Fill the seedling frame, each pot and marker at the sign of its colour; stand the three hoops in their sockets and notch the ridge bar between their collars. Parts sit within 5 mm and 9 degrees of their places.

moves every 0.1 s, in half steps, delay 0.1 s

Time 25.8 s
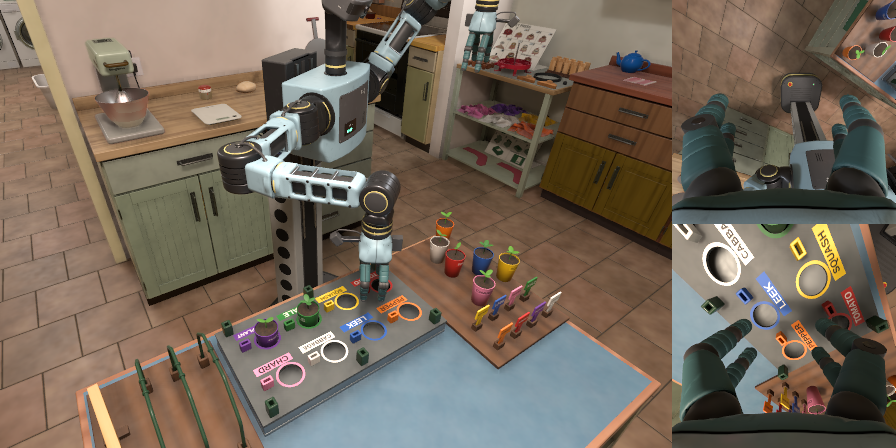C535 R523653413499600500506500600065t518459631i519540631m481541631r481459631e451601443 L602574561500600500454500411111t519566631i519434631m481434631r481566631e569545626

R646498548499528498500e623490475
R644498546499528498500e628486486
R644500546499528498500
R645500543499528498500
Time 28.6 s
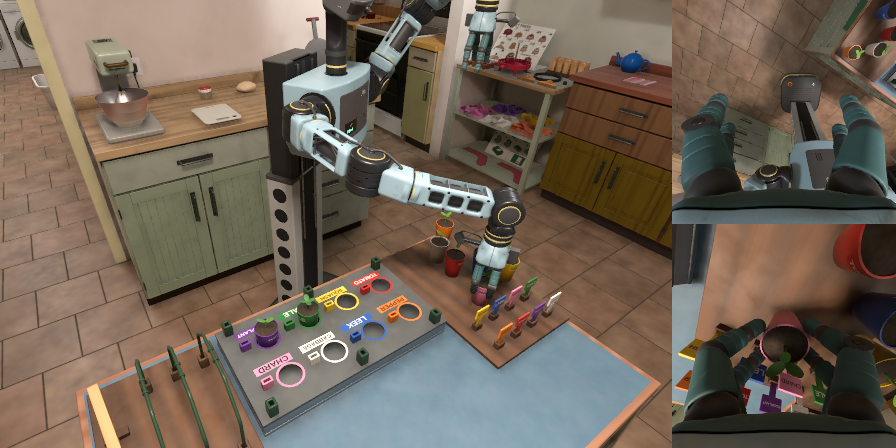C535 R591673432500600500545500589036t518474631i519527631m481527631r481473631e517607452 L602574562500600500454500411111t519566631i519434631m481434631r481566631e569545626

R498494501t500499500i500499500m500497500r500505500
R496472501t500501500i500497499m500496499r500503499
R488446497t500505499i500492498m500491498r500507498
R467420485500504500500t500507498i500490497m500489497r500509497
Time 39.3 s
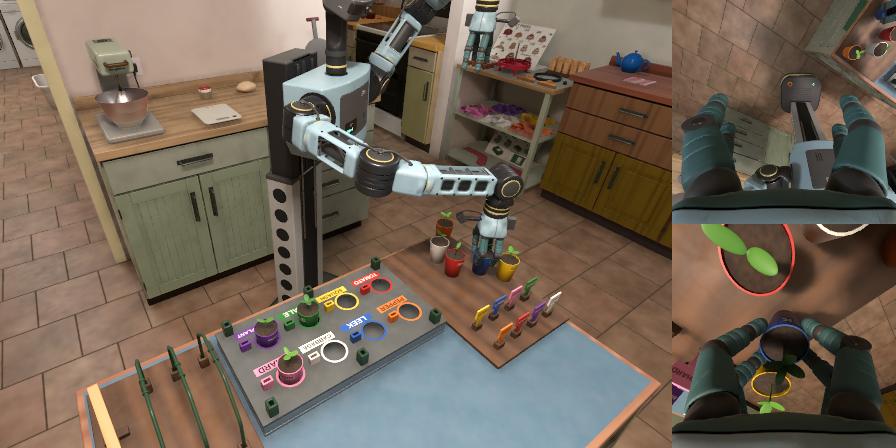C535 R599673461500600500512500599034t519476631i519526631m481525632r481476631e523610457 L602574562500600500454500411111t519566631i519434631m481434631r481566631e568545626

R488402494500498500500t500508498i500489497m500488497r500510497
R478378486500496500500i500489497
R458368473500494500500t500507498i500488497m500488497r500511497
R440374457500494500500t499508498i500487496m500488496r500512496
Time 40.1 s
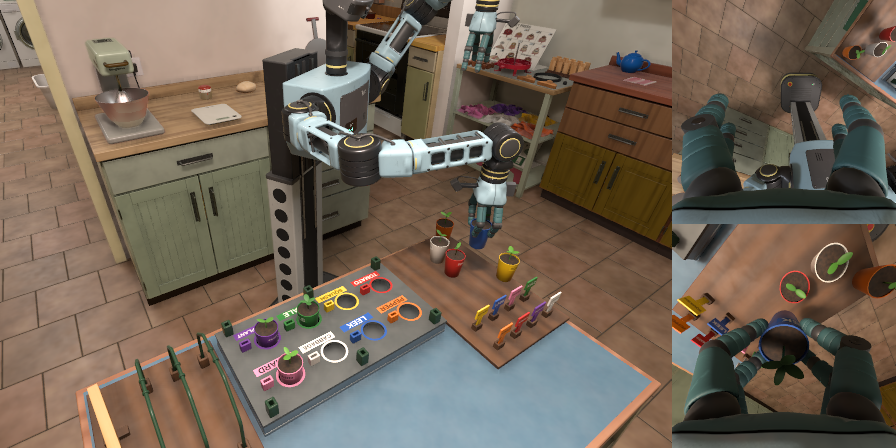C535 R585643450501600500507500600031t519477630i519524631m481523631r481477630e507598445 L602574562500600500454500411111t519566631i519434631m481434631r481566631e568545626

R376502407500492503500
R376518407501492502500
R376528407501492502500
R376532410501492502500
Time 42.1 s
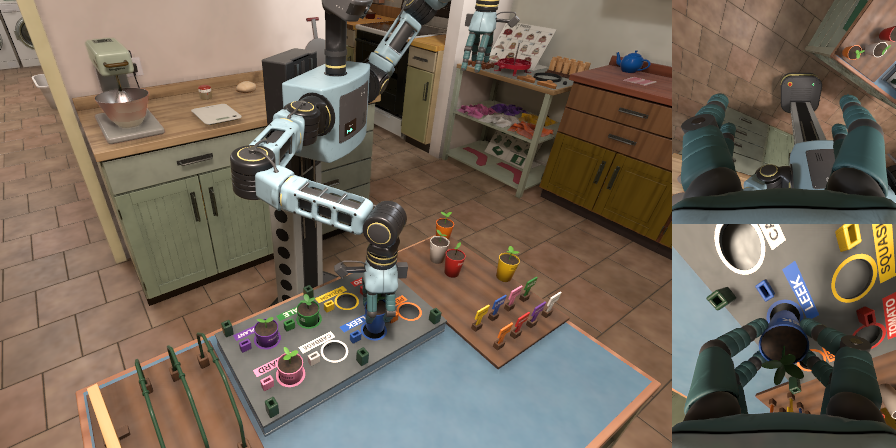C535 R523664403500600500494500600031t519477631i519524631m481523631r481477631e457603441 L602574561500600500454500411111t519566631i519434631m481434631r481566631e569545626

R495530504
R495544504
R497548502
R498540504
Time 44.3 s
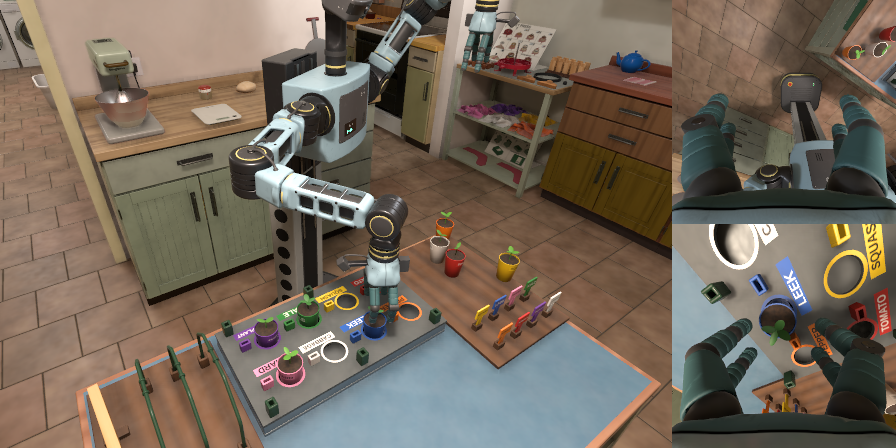C535 R525660406500600500492500600064t519459631i519540631m481540631r481460631e457603441 L602574561500600500454500411111t519566631i519434631m481434631r481566631e569545626

R572446621500488500500e533490491 Le502500499
R578466631501486502500
R581482636503486500500
R581492636503484500500
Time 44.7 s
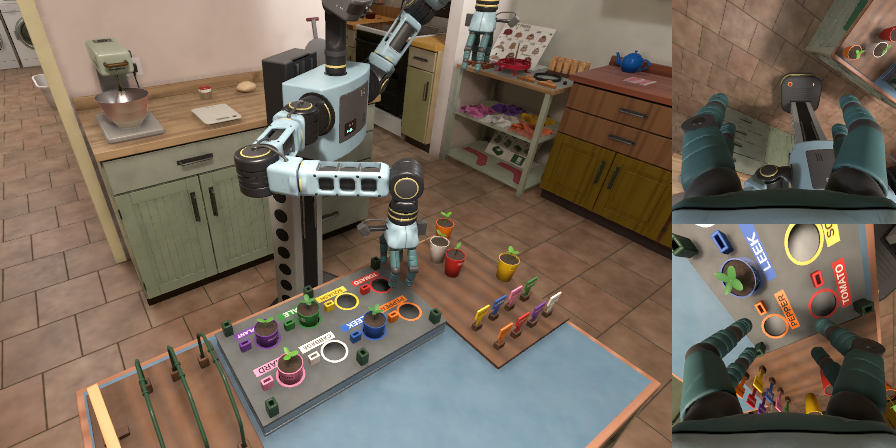C535 R538651426500600499485501599065t519459631i519540631m481540631r481460631e462601440 L602574561500600500454500411111t519566631i519434631m481434631r481566631e569545626

R582498638502484499500
R582502638502484499500
R583504640502484499500
R583506640502484499500e606500500
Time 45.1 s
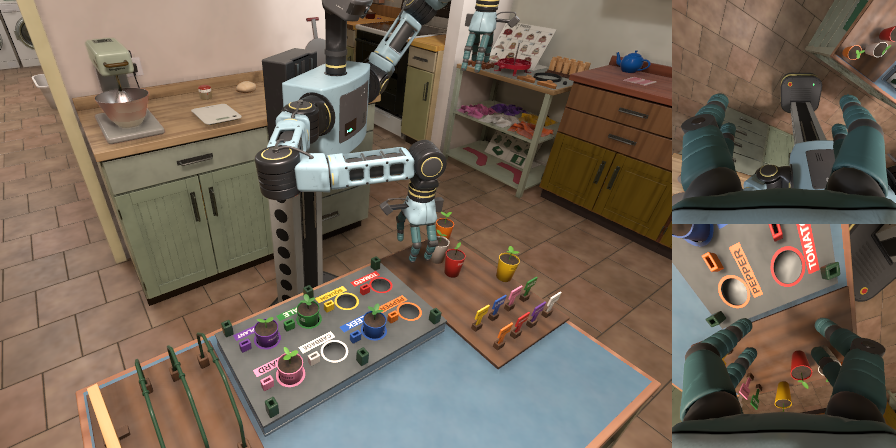C535 R551651447500600499477501597065t519459631i519540631m481540631r481460631e475602438 L602574561500600500454500411111t519566631i519434631m481434631r481566631e569545626

R582508638502484499500e613498507
R582508638502484499500
R580510637502484499500
R581510636502486499500
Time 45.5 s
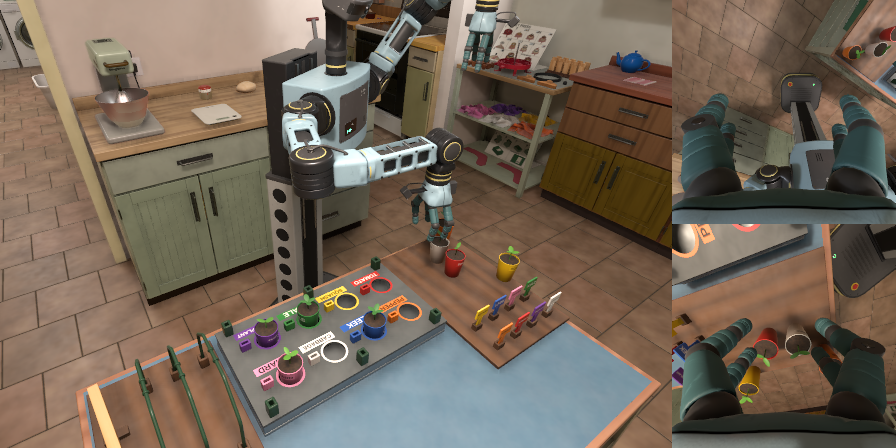C535 R562652465500600499469500595065t519459631i519540631m481540631r481460631e488601439 L602574561500600500454500411111t519566631i519434631m481434631r481566631e569545626

R581514636502486499500
R579518633502488499500
R567526617502490499500
R553532595
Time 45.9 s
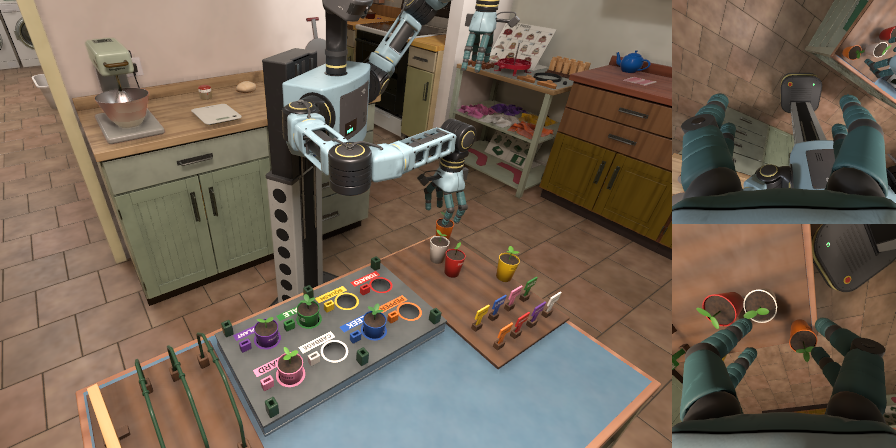C535 R576655488499600500462500592065t519459631i519540631m481540631r481460631e512603448 L602574562500600500454500411111t519566631i519434631m481434631r481566631e569545626

R534526561502496499500
hold
hold
hold
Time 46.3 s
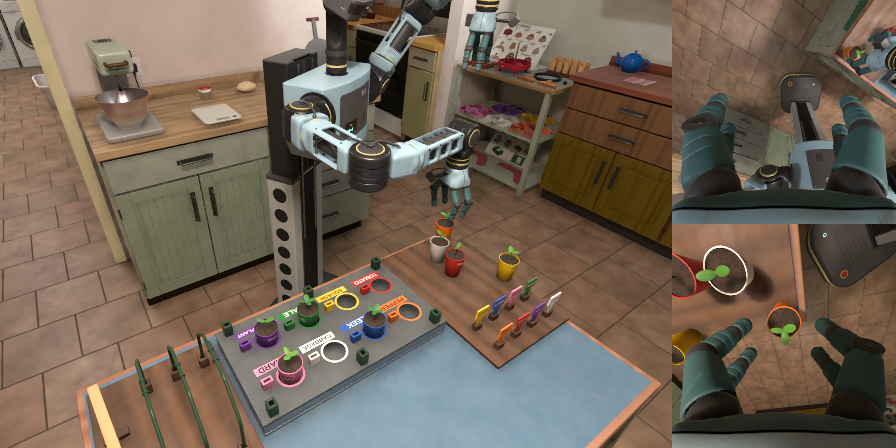C535 R581658496500600500460500592065t519459631i519540631m481540631r481460631e518605452 L602574562500600500454500411111t519566631i519434631m481434631r481566631e569545626

hold
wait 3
R497500500
R496500498
hold
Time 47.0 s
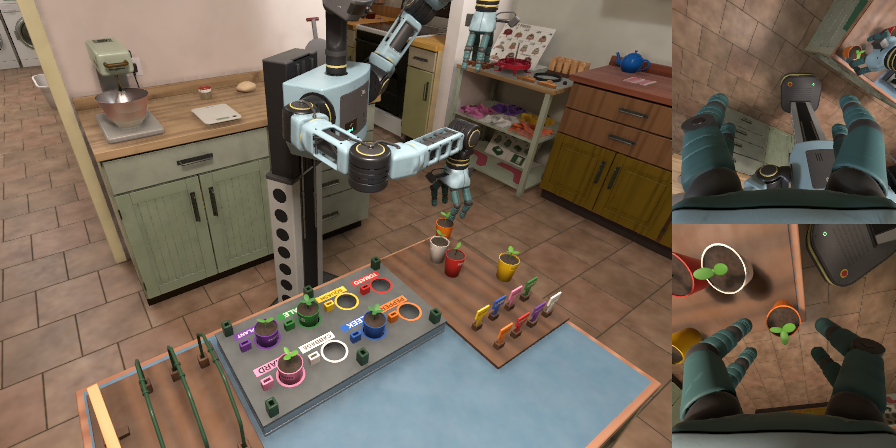C535 R581658496500600500460500592065t519459631i519540631m481540631r481460631e518605452 L602574562500600500454500411111t519566631i519434631m481434631r481566631e569545626

hold
hold
hold
R497520500t500505500i500495500m500495500r500505500
R498542501
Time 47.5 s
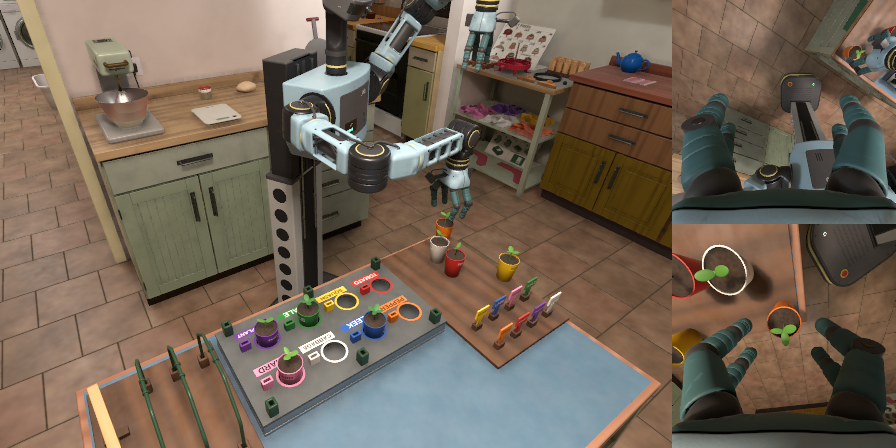C535 R581658496500600500460500592065t519459631i519540631m481540631r481460631e518605452 L602574562500600500454500411111t519566631i519434631m481434631r481566631e569545626

R498564501t500505500m500495500r500505500
R498570501499500498500t500505500i500495500m500495500r500505500
R497564500t500505500i500495500m500495500r500505500
R497550500t500505500i500495500m500495500r500505500
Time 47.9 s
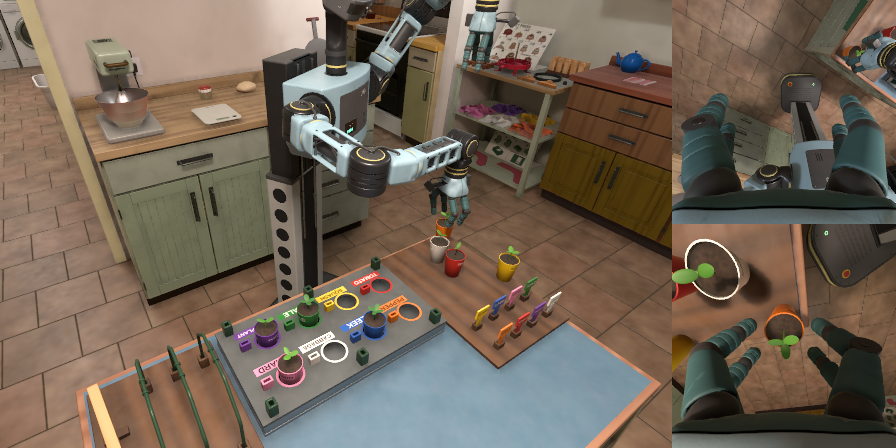C535 R581668496500600500460500592052t519466631i519535631m481535631r481465631e518609452 L602574562500600500454500411111t519566631i519434631m481434631r481566631e569545626

R497530500t500505500i500495500m500495500r500505500
Rt500505500i500495500m500495500r500505500
R498504501t500505500i500495500m500495500r500505500
Rt500505500i500494500m500495500r500505500
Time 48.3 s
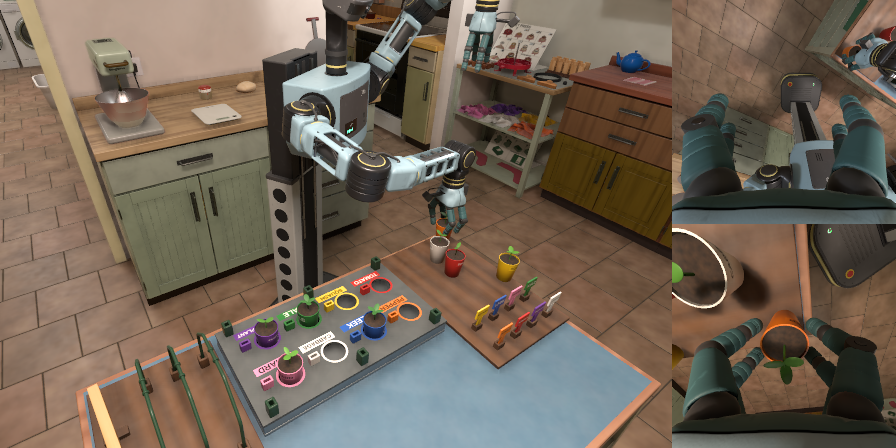C535 R581673495500600500460500592042t519471631i519530631m481530631r481470631e518611453 L602574562500600500454500411111t519566631i519434631m481434631r481566631e569545626

Rt500505500i500494500m500494500r500505500
Rt500505500i500494500m500494500r500505500
R497494500t500501500i500499500m500499500r500505500
R497470500t500503499i500495499m500496499r500504499
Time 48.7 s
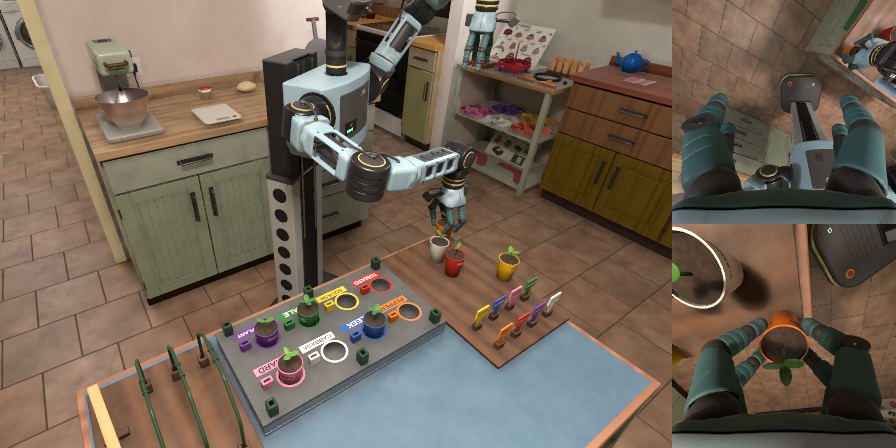C535 R581673496500600500460500592032t519476631i519525632m481525632r481475631e518611453 L602574562500600500454500411111t519566631i519434631m481434631r481566631e569545626

R496440495t500506498i500490497m500490497r500508497
R493402487500502500500t500509497i500485495m500485495r500513496e492452489
R486376478500504500500t500509497i500485495m500485495
R477368455500506500500m500486496
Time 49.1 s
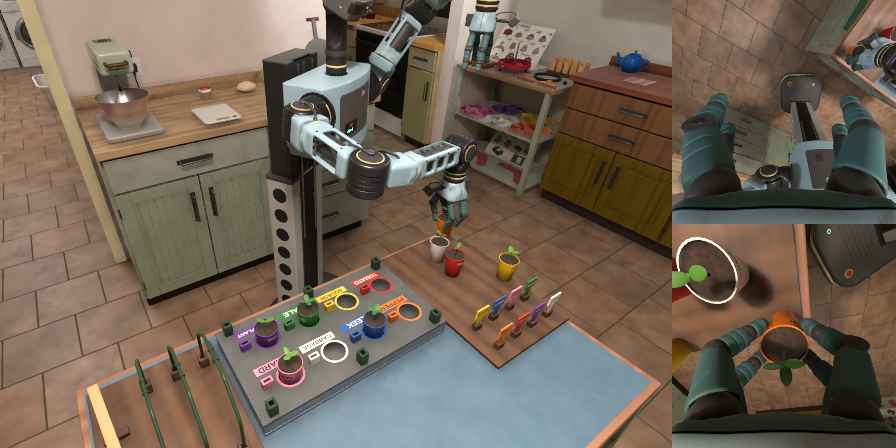C535 R581666495500600500460500592030t519477631i519523631m481524631r481476631e517608452 L602574562500600500454500411111t519566631i519434631m481434631r481566631e569545626

R465376431500506500500i500487496
R453404404501508502500
R442434382500508503500
R435468369500508503500
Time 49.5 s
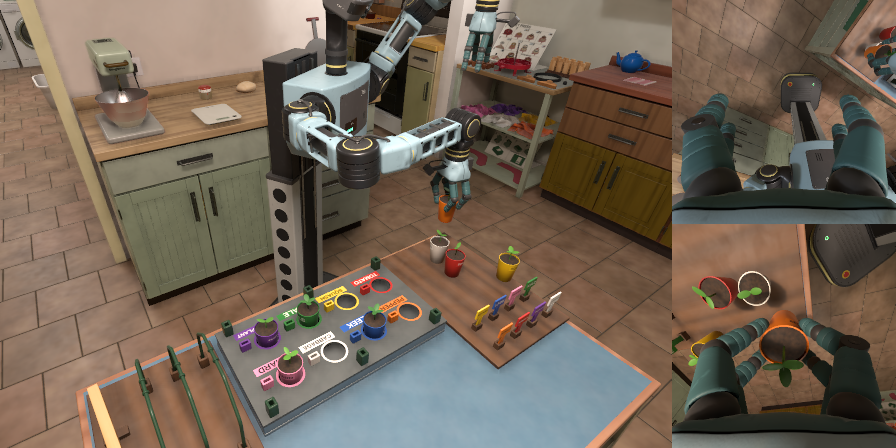C535 R576646484501600500464500593029t519478631i519523631m481524631r481477631e507599445 L602574562500600500454500411111t519566631i519434631m481434631r481566631e569545626

R432494362498508501500
R432516362498508501500
R432530362498508501500
R433538363498508501500
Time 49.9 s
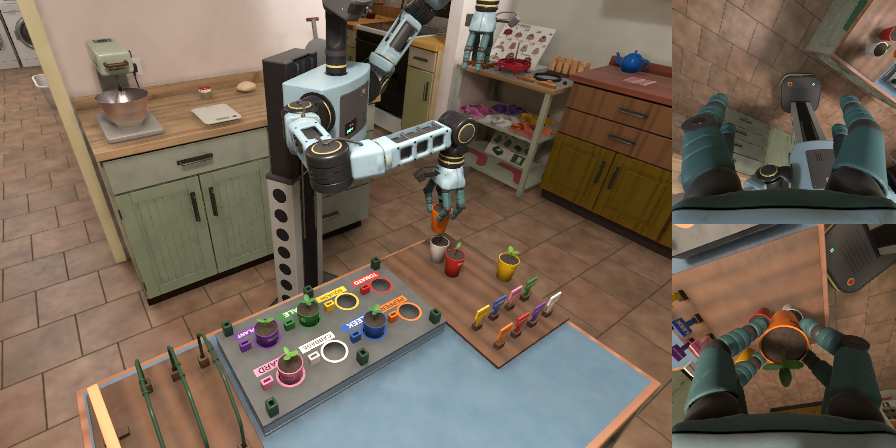C535 R567644465501600500468500595029t519477631i519523631m481524631r481477631e495599441 L602574562500600500454500411111t519566631i519434631m481434631r481566631e569545626

R433544363498510501500
R434546365
R434548365498508501500
R435552369498508501500
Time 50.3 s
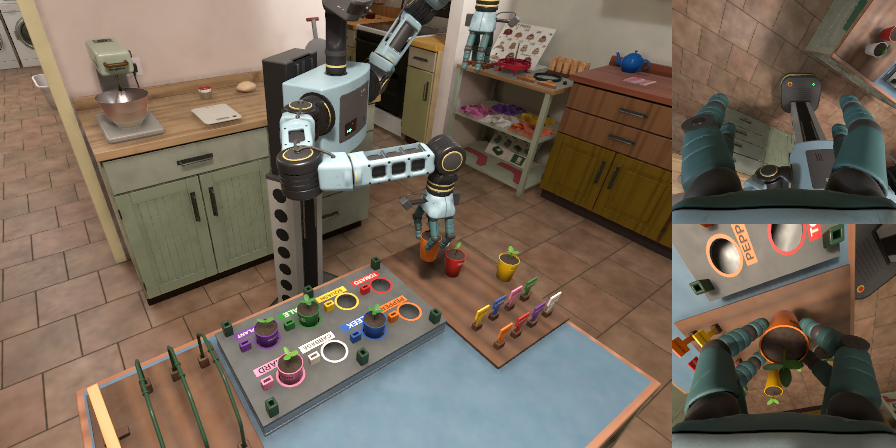C535 R557650444500600500472500596029t519477631i519523631m481524631r481477631e481602438 L602574561500600500454500411111t519566631i519434631m481434631r481566631e569545626

R437554375
R446556394497506500500
R456552416
R473538448
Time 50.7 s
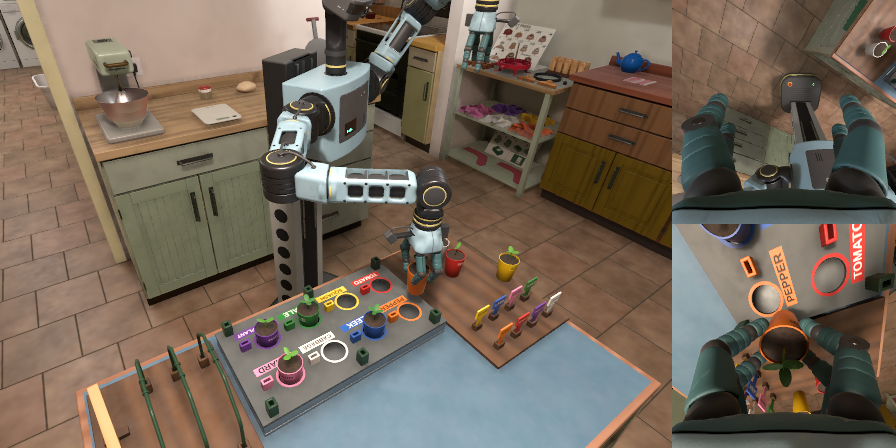C535 R546660422500600500476500597029t519477631i519523631m481524631r481477631e471604439 L602574561500600500454500411111t519566631i519434631m481434631r481566631e569545626

hold
hold
hold
hold
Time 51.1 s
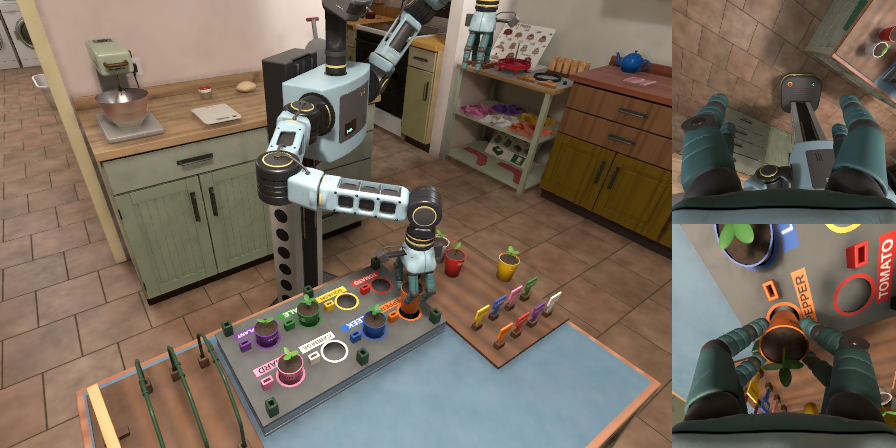C535 R544664417500600500476500597029t519477631i519523631m481524631r481477631e470605439 L602574561500600500454500411111t519566631i519434631m481434631r481566631e569545626

hold
hold
hold
R501496504
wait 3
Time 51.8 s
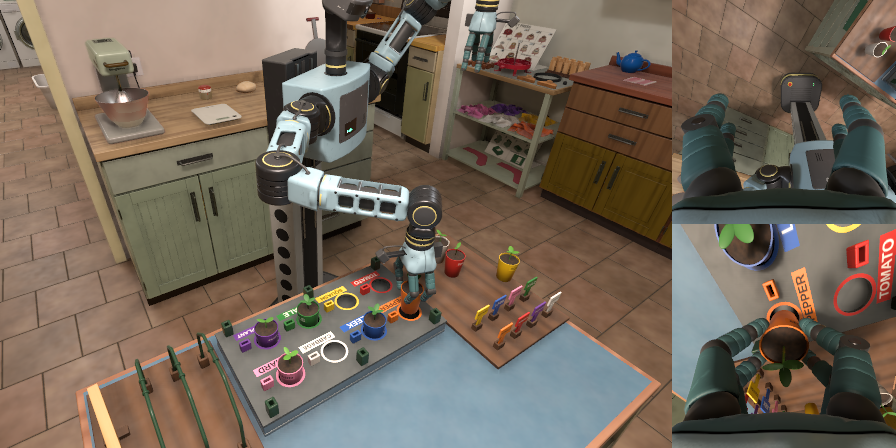C535 R544664417500600499476501597029t519477631i519523631m481524631r481477631e470605439 L602574561500600500454500411111t519566631i519434631m481434631r481566631e569545626

hold
R500514503
R501530504
R501544504
R500548503e509502499
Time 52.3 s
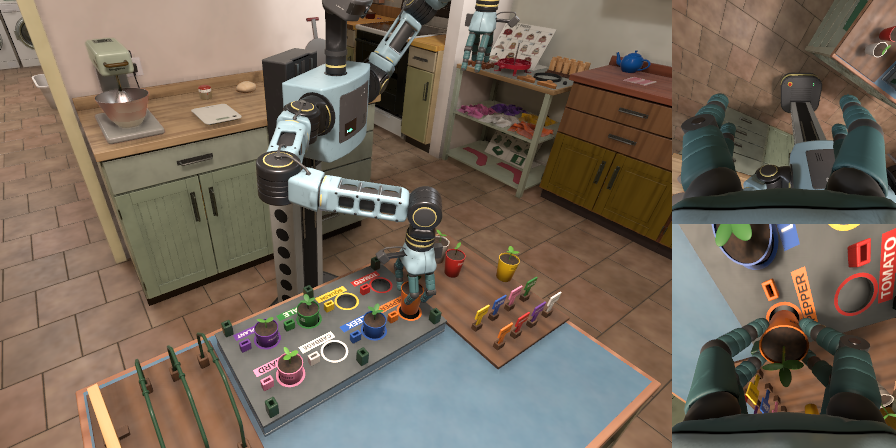C535 R544665417500600500476501597029t519477631i519523631m481524631r481477631e471605439 L602574561500600500454500411111t519566631i519434631m481434631r481566631e569545626

R500542503e512504499
R498532501
R498518501
hold
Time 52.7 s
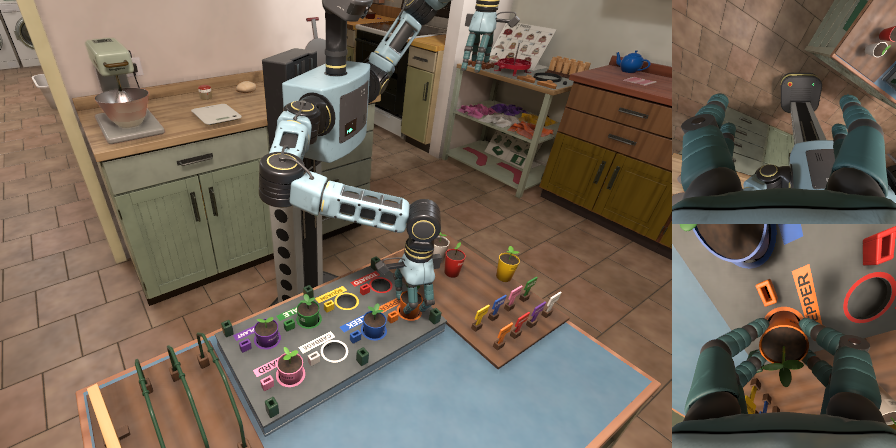C535 R545673417500600500476500597029t519477631i519523631m481524631r481477631e472606439 L602574561500600500454500411111t519566631i519434631m481434631r481566631e569545626

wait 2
Rt499506498i501490497m501490497r501510497
Rt500502499i500497499m500497499r500503499
R498496504t500499500i500501500m500501500r500499500
R498494504t500497500i500503500m500503500r500497500
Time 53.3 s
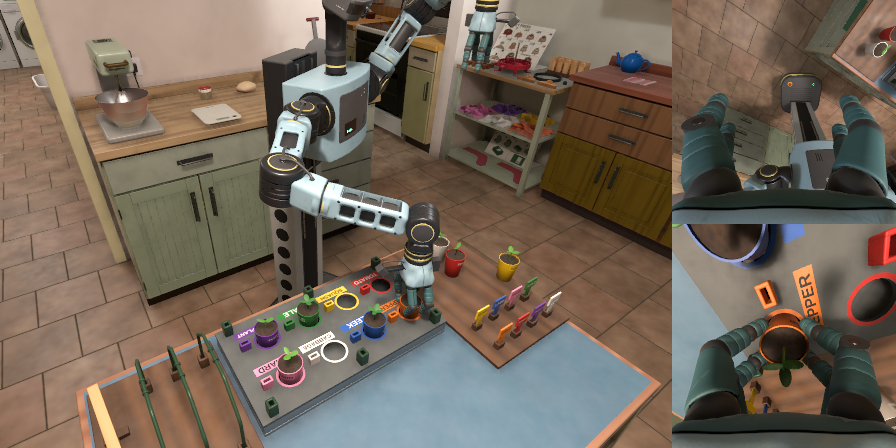C535 R544674417500600499476501597031t519477630i519524631m481524631r481476631e472606439 L602574561500600500454500411111t519566631i519434631m481434631r481566631e569545626

R500490503t500495500i500505500m500505500r500495500
R500484503t500483500i500518500m500517500r500483500
R500466503i500516500m500515500
R504446505t500489500i500511500m500511500r500489500
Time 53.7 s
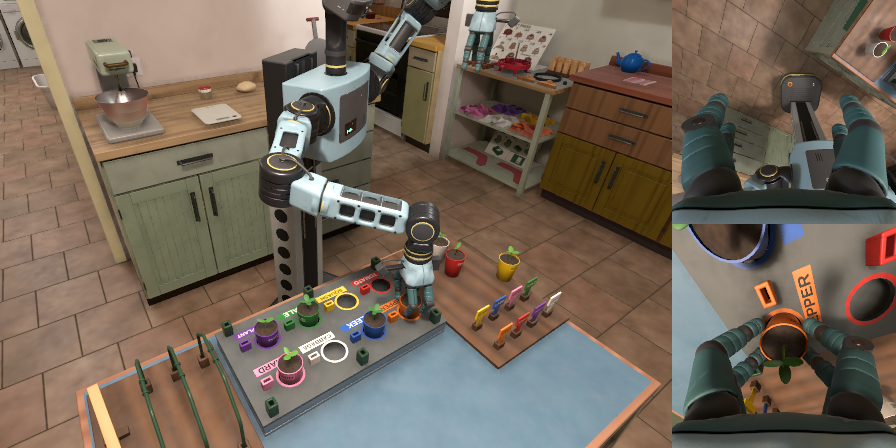C535 R544672417500600499476501597051t519466631i519533631m481534631r481467631e471606439 L602574561500600500454500411111t519566631i519434631m481434631r481566631e569545626

R519422513m500504500
R542410527499500498500r500499500
R572414542498500497500
R595432557496500495500
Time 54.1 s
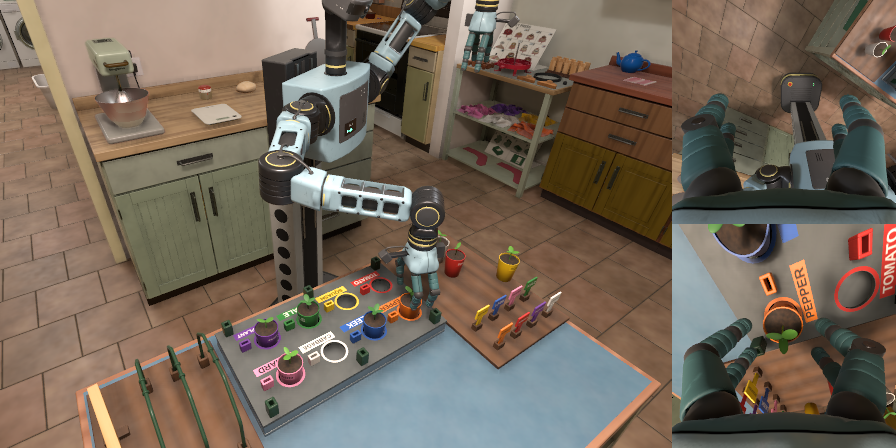C535 R548661419501600499476501597065t519459631i519540631m481540631r481460631e474603438 L602574561500600500454500411111t519566631i519434631m481434631r481566631e569545626

R612452567496500495500
R620468571496500495500
R623480571497500492500e609492518 Le500500497
R624486573497500492500
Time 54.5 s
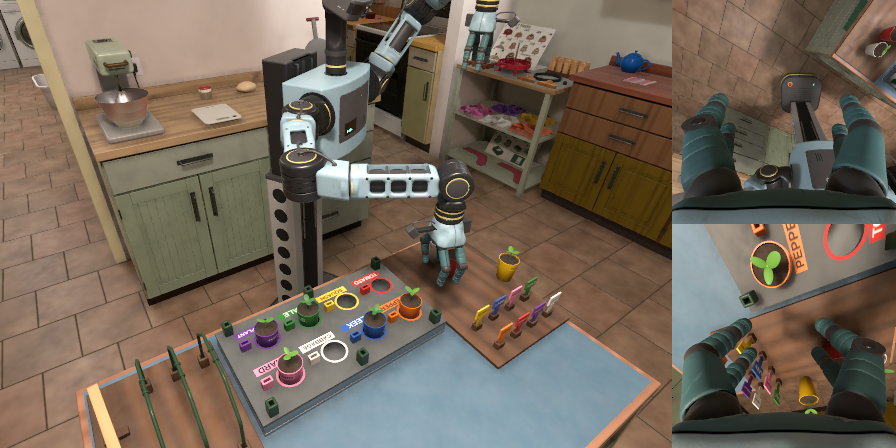C535 R563654427503600498476503597065t519459631i519540631m481540631r481460631e485603439 L602574561500600500454500411111t519566631i519434631m481434631r481566631e569545626

R624492573496500491500
R625496575494500492500
R625500575494500492500
R627504574494500492500
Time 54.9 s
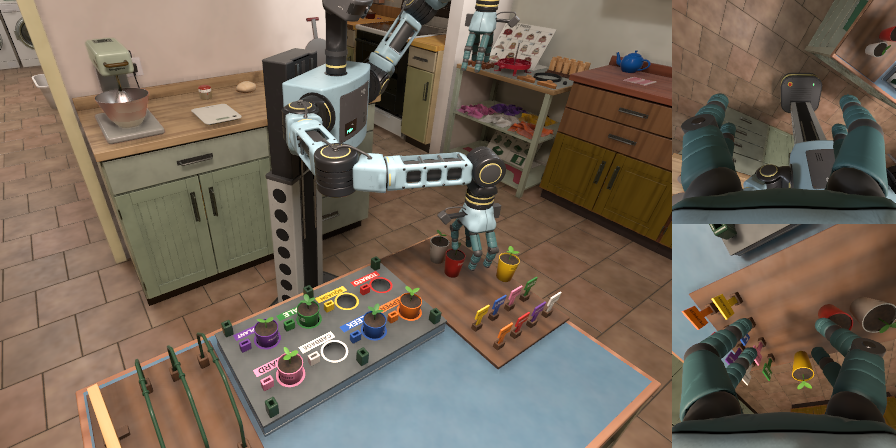C535 R583652438506600496477505597065t519459631i519540631m481540631r481460631e503602443 L602574561500600500454500411111t519566631i519434631m481434631r481566631e568545626

R624508573496502491500
R620512571
R603520561497500492500
R582526549
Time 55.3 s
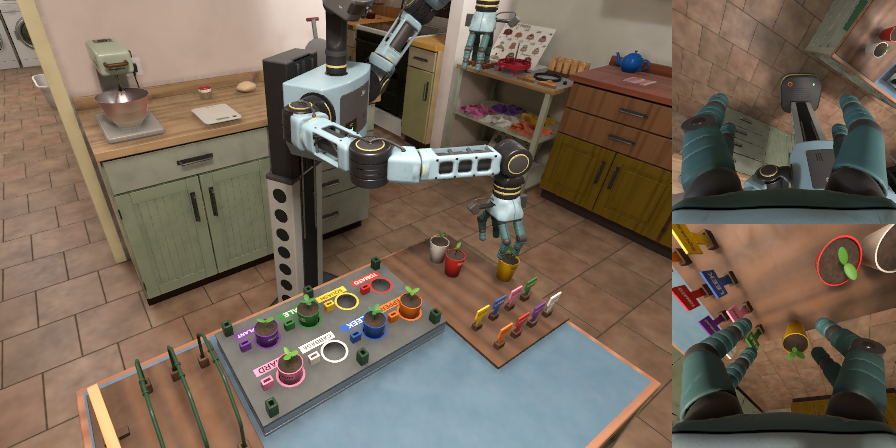C535 R605654450510599494478508597065t519459631i519540631m481540631r481460631e525602458 L602574562500600500454500411111t519566631i519434631m481434631r481566631e568545626

R551522530
R524514517498500497500
hold
hold
